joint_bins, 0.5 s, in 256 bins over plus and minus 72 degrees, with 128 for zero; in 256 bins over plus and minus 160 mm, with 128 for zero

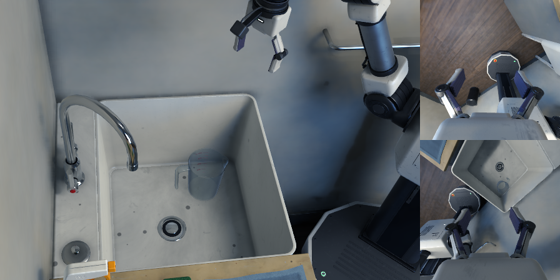R joints 170 24 57 -26 -108 -11, 444 -484 1308, 3 -2 -100, -4 -100 2, 80. L joints 156 0 78 0 -78 0, 563 248 1140, 0 0 -100, 0 -100 0, 96. Torso joints 551. Camera 1233 -124 2069, -55 -31 -77, -59 80 10

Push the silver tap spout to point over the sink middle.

123 127 146 119 167 163 113 128 128 128 128 128 128 255 128
